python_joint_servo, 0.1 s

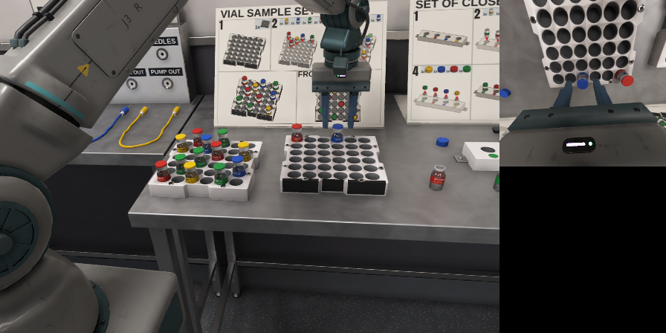R joints 26 52 -9 68 8 61 -38, 614 -328 73, -1 0 -100, -5 100 0, 40. Torso joints 551. Base. Camera -154 -304 426, 84 19 -51, 18 -98 -6
arm.servo_j([0.447, 0.907, -0.158, 1.188, 0.136, 1.060, -0.659])
arm.gripper.move(0.040)
torso.move(0.551)
base.move(0.000, 0.000, 0.000)

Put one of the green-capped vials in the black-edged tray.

arm.servo_j([0.422, 0.857, -0.163, 1.233, 0.134, 1.064, -0.633])
